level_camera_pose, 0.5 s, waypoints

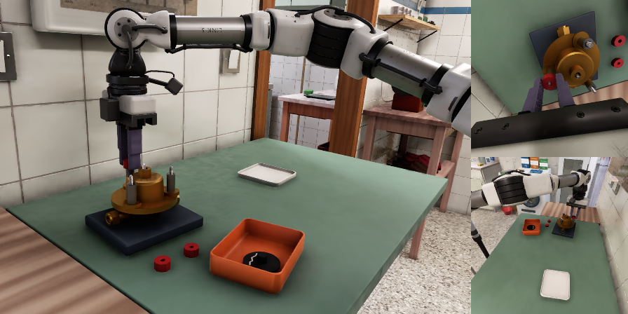R -180 207 639, 0 100 0, 68 0 -73, 23. Base. Camera 1183, 2 29 96, 100 -5 0
R455552410500600500568500427023 B500500500

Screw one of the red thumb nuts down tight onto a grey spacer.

R455553410500600500560500420035
